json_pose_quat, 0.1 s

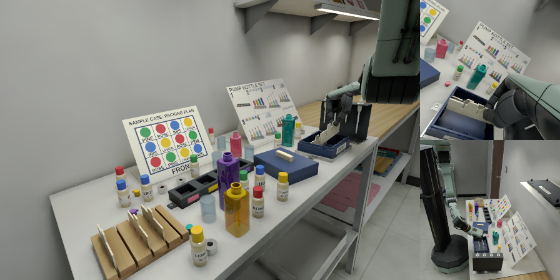R 527 -379 124, 10 7 -99, 97 20 11, 0, tips 20 47 148, 23 64 150, 8 54 75, -14 52 67. Base. Camera -135 324 378, 91 -26 -33, -30 -95 -7
{"arm": {"position": [0.527, -0.379, 0.124], "rotation": [0.017, 0.631, 0.773, 0.057], "gripper": 0.000, "thumb": [0.020, 0.047, 0.148], "index": [0.023, 0.064, 0.150], "middle": [0.008, 0.054, 0.075], "ring": [-0.014, 0.052, 0.067]}, "base": [0.000, 0.000, 0.000]}

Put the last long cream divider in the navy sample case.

{"arm": {"position": [0.527, -0.378, 0.121], "rotation": [0.018, 0.634, 0.771, 0.057], "thumb": [0.022, 0.056, 0.145], "index": [0.024, 0.054, 0.147], "middle": [0.008, 0.054, 0.076]}}
